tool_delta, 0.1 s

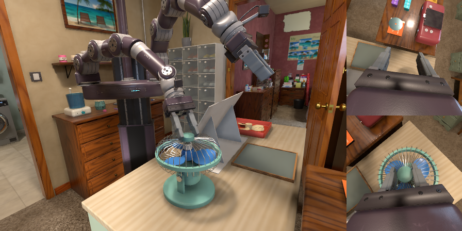R 37 200 515, 26 76 -60, -92 0 -39, 42. L 243 27 481, 54 77 -35, -54 0 -84, 70. Base. Camera 407, -1 26 96, 100 5 0

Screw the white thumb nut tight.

R490501511500498500490 L501500502500500500500 B500500500
